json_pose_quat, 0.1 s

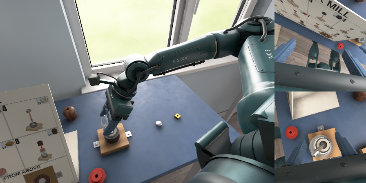R 381 -118 111, 14 49 -86, 96 -27 0, 68. L 392 140 306, 0 0 -100, 0 -100 0, 110. Base. Head -35 40. Camera 99 -48 467, 63 -44 -64, -57 -82 0
{"right": {"position": [0.381, -0.118, 0.111], "rotation": [0.162, -0.769, -0.582, -0.210], "gripper": 0.068}, "left": {"position": [0.392, 0.140, 0.306], "rotation": [0.001, 1.000, 0.002, 0.001], "gripper": 0.110}, "base": [0.000, 0.000, 0.000], "head": [-0.605, 0.695]}

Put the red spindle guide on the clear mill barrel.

{"right": {"position": [0.380, -0.122, 0.139], "rotation": [0.161, -0.769, -0.582, -0.211]}, "left": {"position": [0.378, 0.119, 0.277], "rotation": [0.001, 1.000, 0.029, 0.001], "gripper": 0.070}}
